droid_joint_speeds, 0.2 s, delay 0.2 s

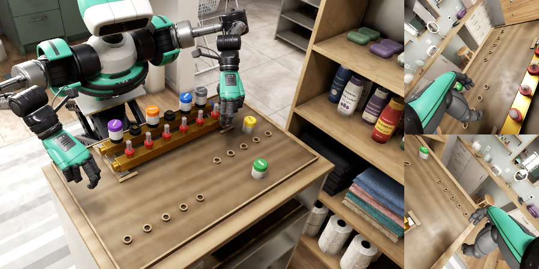R joints 124 71 -83 95 95 -77 5, 581 -330 1022, 0 0 -100, 94 35 0, 55, tips 14 12 124, 24 81 125, 6 81 125, -10 40 66, -22 39 60. L joints 135 54 -97 104 97 -67 23, 568 141 1011, -1 -1 -100, -87 49 0, 60, tips 15 -9 125, 24 -84 125, 6 -84 125, -10 -40 66, -21 -39 60. Torso joints 131. Base. Camera 1216 -487 1707, -57 49 -66, 60 80 6

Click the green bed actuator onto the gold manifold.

[0.00, 0.00, 0.00, 0.00, 0.00, 0.00, 0.00, 0.43, 0.000, 0.000, 0.000, 0.000, 0.000, 0.000, 0.000, 0.000, 0.000, 0.000, 0.000, 0.000, 0.000, 0.000, 0.000, -0.15, -0.52, -0.20, -0.90, -0.10, 0.18, 0.05, 0.38, 0.000, 0.000, 0.000, 0.000, 0.000, 0.000, 0.000, 0.000, 0.000, 0.000, 0.000, 0.000, 0.000, 0.000, 0.000, 0.001, 0.000, 0.000, 0.00]
